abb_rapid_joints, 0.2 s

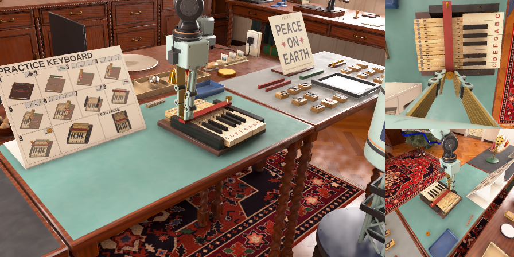R joints 36 48 97 0 35 150, 688 -484 99, 0 0 -100, 11 99 0, 26. Torso joints 166. Base. Camera 1451 386 624, -60 -66 -45, -75 66 3
MoveAbsJ [36.3,47.8,97.3,-0.1,34.9,150.2], vmax, fine, tool0;
g_MoveTo 26.1;
Set_torso [166.3];
Set_base [0.0,0.0,0.0];

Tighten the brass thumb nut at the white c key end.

MoveAbsJ [36.3,47.9,97.2,-0.1,35.0,150.2], vmax, fine, tool0;
g_MoveTo 36.4;
Set_base [-0.2,0.0,0.0];
